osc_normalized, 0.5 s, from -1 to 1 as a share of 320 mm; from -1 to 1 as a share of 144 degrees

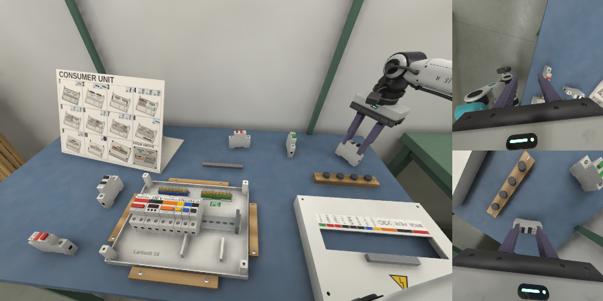R 472 -593 71, 1 0 -100, 99 14 1, 44. L 361 353 163, 0 0 -100, 100 -2 0, 55. Base. Camera 150 -26 472, 71 -23 -67, -30 -95 0

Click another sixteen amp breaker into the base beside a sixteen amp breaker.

[-0.027, 0.199, 0.204, 0.002, 0.005, -0.026, 0.46, 0.000, 0.000, 0.000, 0.000, 0.000, 0.000, 0.14, 0.000, 0.000, 0.000]
